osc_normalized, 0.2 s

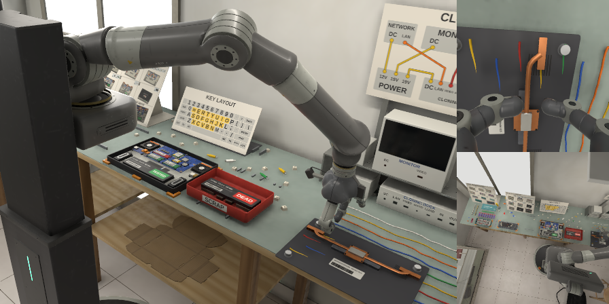R 419 -581 73, 8 0 -100, 100 -3 8, 22, tips 0 -24 158, 30 124 157, 0 21 160, -30 124 157. Base. Camera -566 -876 768, 74 50 -45, 59 -81 6

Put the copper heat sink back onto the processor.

[-0.019, -0.272, -0.029, 0.001, -0.012, -0.010, 0.70, 0.000, 0.000, 0.000, 0.000, 0.000, 0.000, 0.000, 0.000, 0.000, 0.000, 0.000, 0.000, 0.000, 0.000, 0.000]
